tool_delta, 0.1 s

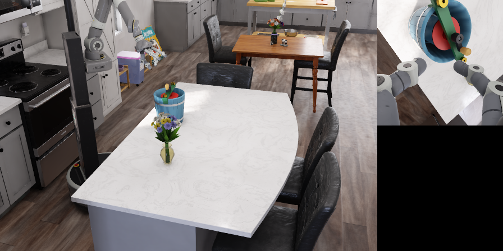R -256 861 2568, 42 86 -30, 64 -51 -57, 42, tips 0 -34 175, 30 125 157, 0 32 178, -30 124 157. Base. Camera 1234, -1 46 89, 100 1 0

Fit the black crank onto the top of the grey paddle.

R500498498499500500499t500500500i500500500m500500500 B500500500
